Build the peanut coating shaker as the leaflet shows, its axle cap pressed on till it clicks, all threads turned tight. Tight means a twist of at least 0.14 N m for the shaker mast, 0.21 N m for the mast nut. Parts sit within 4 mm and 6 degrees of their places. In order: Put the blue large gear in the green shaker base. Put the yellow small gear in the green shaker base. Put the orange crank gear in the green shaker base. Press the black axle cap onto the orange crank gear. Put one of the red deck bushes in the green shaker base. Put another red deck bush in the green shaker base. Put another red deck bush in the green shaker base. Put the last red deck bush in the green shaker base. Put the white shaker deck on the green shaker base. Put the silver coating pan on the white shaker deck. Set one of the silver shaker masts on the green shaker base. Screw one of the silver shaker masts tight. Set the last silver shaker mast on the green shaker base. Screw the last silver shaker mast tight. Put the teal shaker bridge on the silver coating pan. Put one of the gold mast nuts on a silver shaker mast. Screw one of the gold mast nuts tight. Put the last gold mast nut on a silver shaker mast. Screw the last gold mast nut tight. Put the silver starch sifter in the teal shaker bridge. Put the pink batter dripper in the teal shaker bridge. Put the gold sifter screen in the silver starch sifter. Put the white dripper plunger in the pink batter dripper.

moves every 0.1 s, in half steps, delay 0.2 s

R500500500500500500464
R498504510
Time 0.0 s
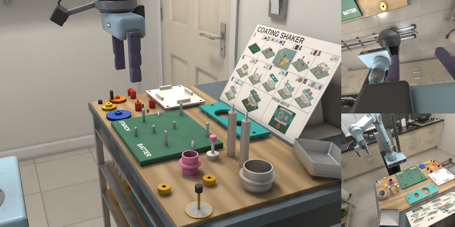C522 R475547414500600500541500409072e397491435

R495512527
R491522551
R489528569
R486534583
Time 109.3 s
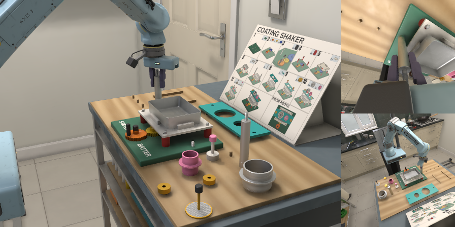C522 R483597541500600501582501443021e440505486

R510494504501616499500
R510494502501616499500
R508494500501616499500
R509492497501616499500
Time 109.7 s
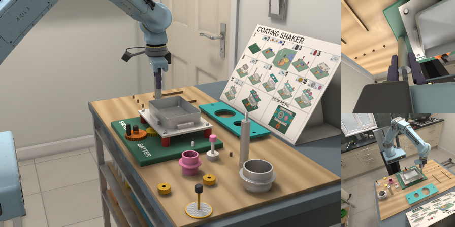C522 R485597542499600501510501400021e435506492

R507492496501616499500
R506492494501614499500
R503492494501616499500
R501492493501614499500
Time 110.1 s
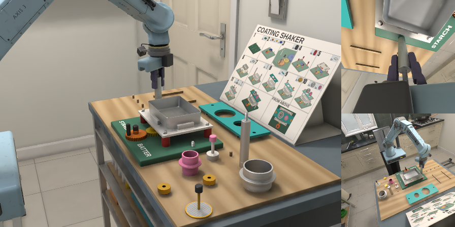C522 R488597541500600501430500428021e431507498

R500490494501614499500
R497490494503616497500
R494490494503616497500
R493490496501614499500
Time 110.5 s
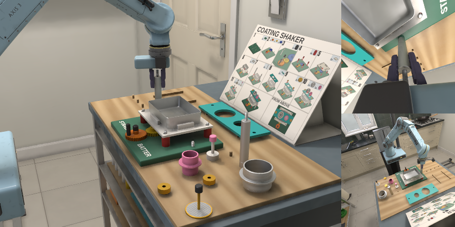C522 R488597539499600501400499507021e426508504

R492490497503614497500
R490490498503616497500
R490488501503598497500
R494488503503554497500
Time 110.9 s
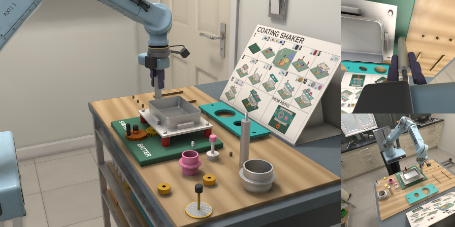C522 R487598537500600501440499580021e419511510

R497488503501516499500
R499488504
hold
R499488504501498499511
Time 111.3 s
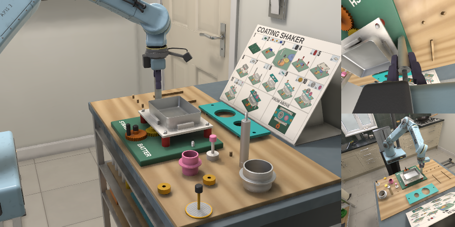C522 R486598536499600501482499598021e415513514

hold
hold
hold
R499502504500480500500
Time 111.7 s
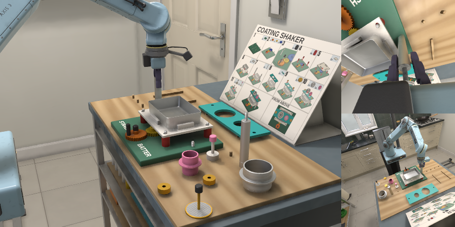C522 R486596536500600501483499598031e415512514

R506502503500436500500
R511504503500398500500
R511504506497384500500
R508502509497382500500e537488464
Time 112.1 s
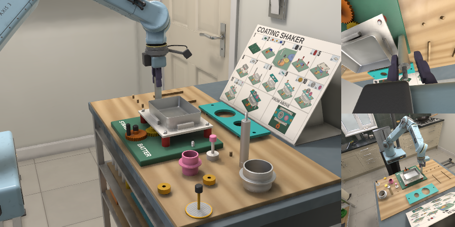C522 R487596536501600501463499593032e417511512

R507502510499382501500
R506502511499384501500
R501502513499386499500
R498500513499388499500
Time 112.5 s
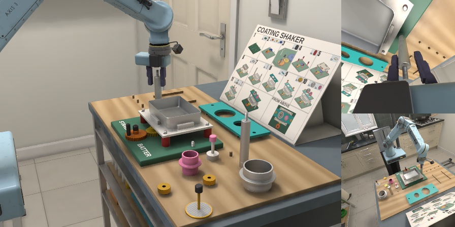C522 R489596538501600501405500531032e424508505

R496500513497384500500
R494502511499386501500
R490502510499384501500
R489500506499386499500
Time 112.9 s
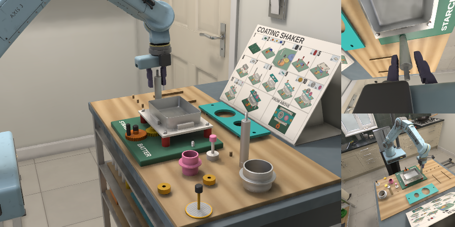C522 R489596541501600501414501449032e429507500

R486500503499386499500
R486500500499386501500
R486500500499384501500
R486502497499384499500
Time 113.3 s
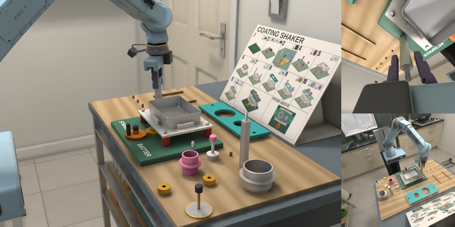C522 R486596543501600501484501401032e433506494

R487502493499386499500
R490500490500386500500
R493500487500384500500
R496500487499386499500
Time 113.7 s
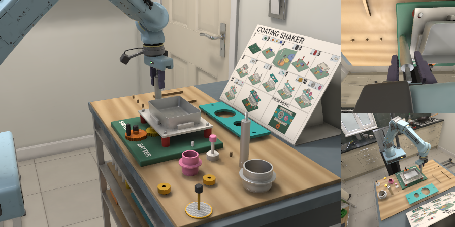C522 R483596542501600501565500424032e437505488

R497502486499390499500
R500502486499390501500
R503500486499388501500
R506500489500392500500
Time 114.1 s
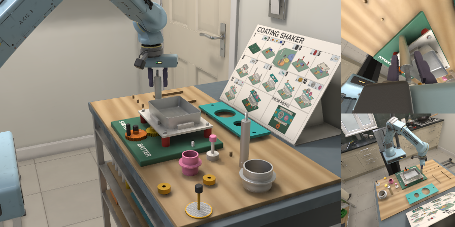C522 R482596539501600501600499499032e442504482

R507500490500394500500e527512468
R510502490500394500500e529516469
R511502494500396500500e526516475
R510500496500396500500
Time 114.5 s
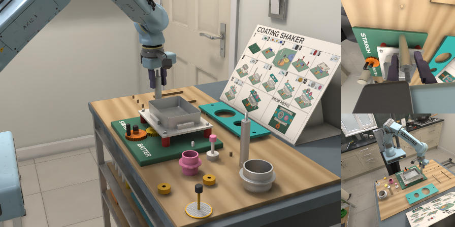C522 R483596537500600501569499573032e447506475

R511500500500398500500
R511502503500400500500e536534476
R508502506500418500500e540540472
R507502501500458500500e524526482
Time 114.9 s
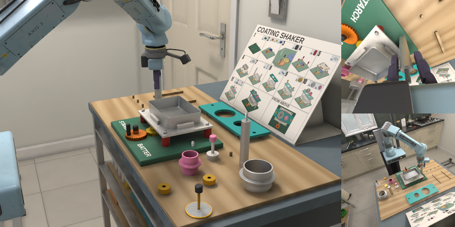C522 R485596536500600501497499600032e453510470

hold
hold
hold
R500500500500500500468
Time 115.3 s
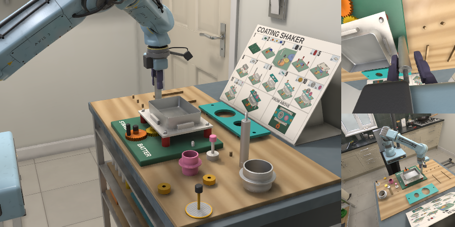C522 R487596537500600502461499592032e458515466

hold
hold
hold
hold
hold
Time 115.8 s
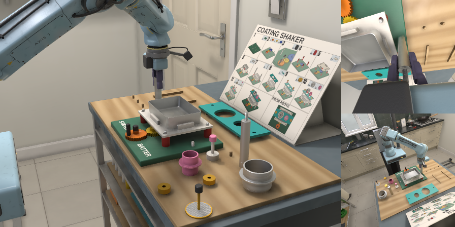C522 R487596537500600501461499592022e458515467

R499500499500520500500e489488508
R493500499500562500500e466468528
R492498500500594500500
R490498501500606500500
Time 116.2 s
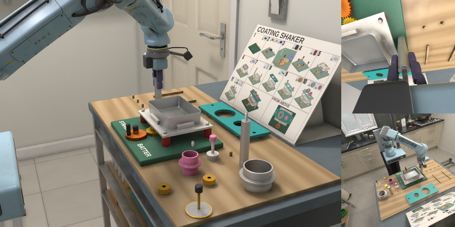C522 R487596537500600501465499594021e457514467

R490498501500606500500
R491498503500604500500
R491498506501604499500
R493498507501606499500
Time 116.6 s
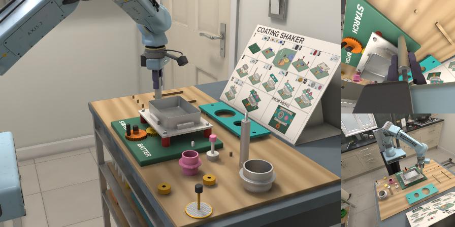C522 R485597537500600501538499592021e450509473

R494496508503610500500
R496496510501610499500
R498496510501610499500
R500496511501612499500
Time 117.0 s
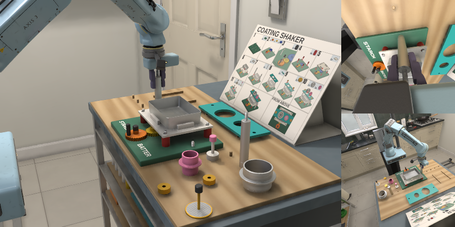C522 R483597538500600501593500538021e445506478

R503496511501614499500
R504496510501616499500
R507494510501616499500
R508494509501614499500
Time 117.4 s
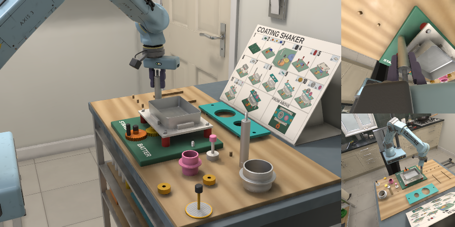C522 R483597540500600501590500456021e441505485

R508494506503616497500
R510494504503616497500
R510494502501614499500
R510494499501616499500
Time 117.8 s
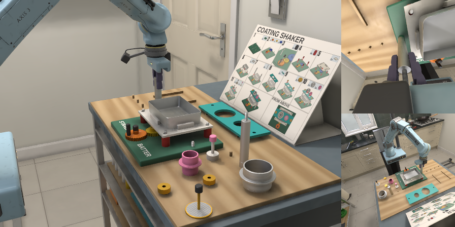C522 R485597542500600501524501403021e436506491

R509494497501616499500
R507492496501614499500
R506492494501614499500
R504492493501616499500
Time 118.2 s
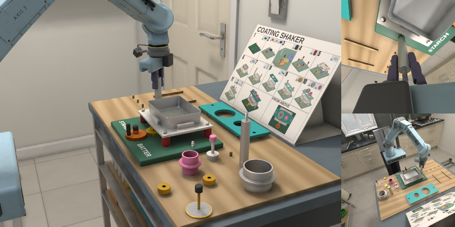C522 R487597541500600501442501419021e432507497

R501492493501616499500
R499492493503614497500
R497490491503616497500
R494490494503616497500e471500522
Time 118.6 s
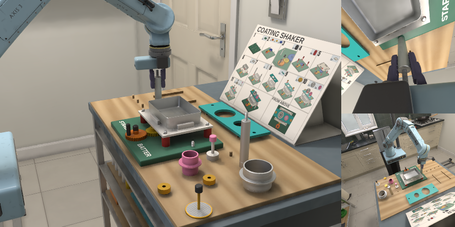C522 R488598539500600501400500491021e427508503

R493490496503614497500
R492490497503616497500
R490490498503614497500
R490490501503586497500
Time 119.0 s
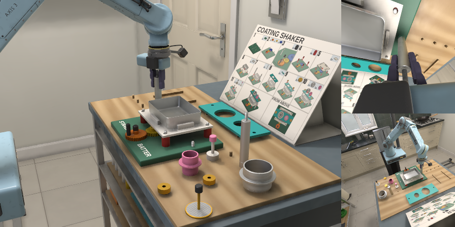C522 R488598537499600501429499571021e421510508

R494488503501540499500
R497488503501510499500
hold
R499488504501498499511
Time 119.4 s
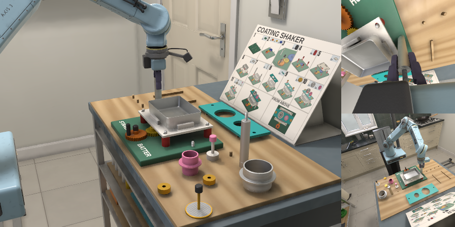C522 R486598536500600501482499598021e416513514

hold
hold
hold
hold
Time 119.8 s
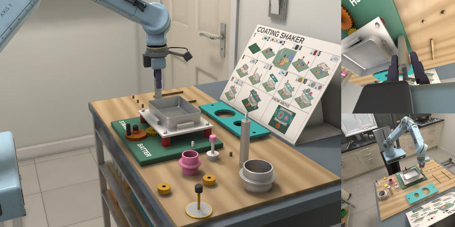C522 R487597536500600501482499598029e416512513

R500502503500468500500
R507502501500422500500
R510502504499392501500
R510504507497382500500
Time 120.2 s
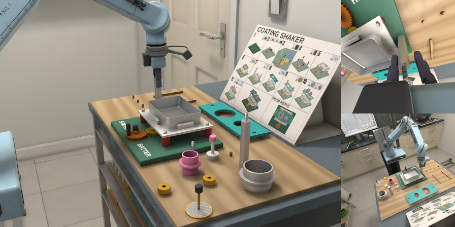C522 R487596536501600501474499597032e416511513

R508504509497382500500
R507502510499382501500
R504502513499382501500
R501502513499388499500
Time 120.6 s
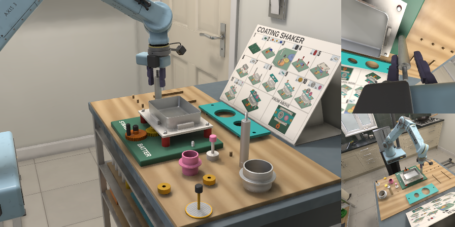C522 R488596538501600501411500546032e423509506

R497500514499386499500
R494500511499386501500
R493500510499384501500
R489502508499384499500
